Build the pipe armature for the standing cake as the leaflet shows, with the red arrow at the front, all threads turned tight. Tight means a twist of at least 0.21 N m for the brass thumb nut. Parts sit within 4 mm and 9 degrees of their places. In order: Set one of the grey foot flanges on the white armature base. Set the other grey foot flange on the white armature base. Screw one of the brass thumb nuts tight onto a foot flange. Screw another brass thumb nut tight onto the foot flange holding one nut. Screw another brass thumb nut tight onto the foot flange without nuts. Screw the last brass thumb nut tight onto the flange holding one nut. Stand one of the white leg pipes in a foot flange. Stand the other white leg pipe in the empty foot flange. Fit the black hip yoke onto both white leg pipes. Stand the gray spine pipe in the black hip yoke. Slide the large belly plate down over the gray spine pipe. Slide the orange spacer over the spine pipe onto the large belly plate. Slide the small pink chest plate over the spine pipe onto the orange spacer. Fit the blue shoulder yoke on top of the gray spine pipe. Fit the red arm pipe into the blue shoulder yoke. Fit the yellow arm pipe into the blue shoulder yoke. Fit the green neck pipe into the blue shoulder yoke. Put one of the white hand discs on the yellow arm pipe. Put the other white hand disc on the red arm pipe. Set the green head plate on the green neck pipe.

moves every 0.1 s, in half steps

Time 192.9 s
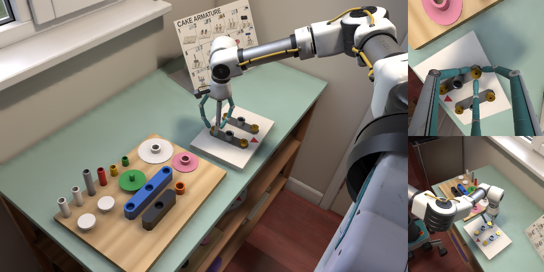C543 R525694470500600500488500599034t500477699i520512699m480512700e602583435

R501496497500348500500
R501498497500350500500e494496501
R501496497500350500500
R501496497500350500500
R500496496500348500500
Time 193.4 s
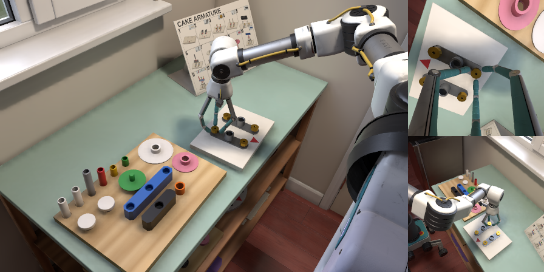C543 R525694470500600500411500545034t500476700i521512699m480512700e602583435

R501498497500348500500
R501498497500348500500e494496501
R501496497500350500500
R500496496500350500500
R500496496500350500500
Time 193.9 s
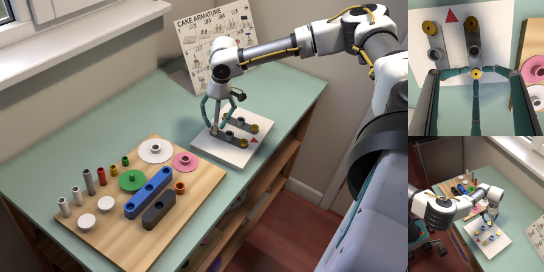C543 R525694470500600500414500449034t500476700i521512699m480512700e602582435

R501498497500348500500
R501498497500348500500e498498501
R501500497500348500500
R501500497500350500500
R501500497500350500500t500503500i498499500m503499500
